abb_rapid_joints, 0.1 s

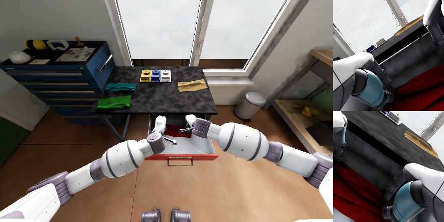R joints 57 50 -69 119 12 -70 72, 594 -156 712, 2 0 -100, 100 0 2, 15, tips 21 39 153, 30 73 154, 6 76 155. L joints 43 33 -63 115 -26 -69 75, 617 30 716, 41 0 -91, -91 1 -41, 0, tips 22 -47 154, 31 -64 155, 6 -63 154. Torso joints 466. Base. Head 0 52. Camera 199 0 1418, 62 0 -79, 0 -100 0
T_ROB_R: MoveAbsJ [57.4,50.0,-68.7,118.7,11.7,-69.9,71.9], vmax, fine, tool0;
T_ROB_R: g_MoveTo 14.8;
T_ROB_R: Set_thumb [21.1,39.2,153.0];
T_ROB_R: Set_index [29.6,72.9,154.1];
T_ROB_R: Set_middle [6.0,75.8,154.7];
T_ROB_L: MoveAbsJ [43.4,33.1,-62.6,114.8,-26.4,-69.3,74.5], vmax, fine, tool0;
T_ROB_L: g_MoveTo 0.0;
T_ROB_L: Set_thumb [21.5,-47.3,153.9];
T_ROB_L: Set_index [30.5,-64.4,155.3];
T_ROB_L: Set_middle [5.5,-62.8,153.9];
Set_torso [465.8];
Set_base [0.0,0.0,0.0];
Set_head [0.0,52.0];

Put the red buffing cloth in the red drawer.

T_ROB_R: MoveAbsJ [57.3,50.0,-68.7,118.7,11.5,-69.9,72.0], vmax, fine, tool0;
T_ROB_R: g_MoveTo 15.7;
T_ROB_R: Set_thumb [21.1,38.2,153.0];
T_ROB_R: Set_index [29.6,75.0,155.1];
T_ROB_R: Set_middle [6.0,76.8,154.7];
T_ROB_L: Set_thumb [22.4,-61.5,149.3];
T_ROB_L: Set_index [29.4,-53.4,151.1];
T_ROB_L: Set_middle [5.8,-60.0,152.4];
Set_base [0.0,0.1,0.0];
